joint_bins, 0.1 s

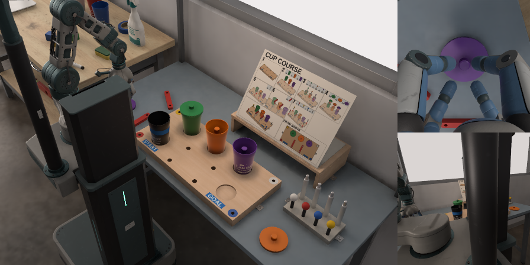R joints 13 74 12 137 0 31 -14, 233 -305 29, 0 0 -100, 27 -96 0, 40, tips 0 -29 157, 29 0 157, 0 29 157, -30 0 158. Torso joints 593. Base. Camera -1179 443 1226, 56 -48 -68, -65 -76 0

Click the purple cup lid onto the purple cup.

129 128 133 129 128 123 128 54 128 131 127 124 128 126 128 123 126 132 128 126 128 128 128 128
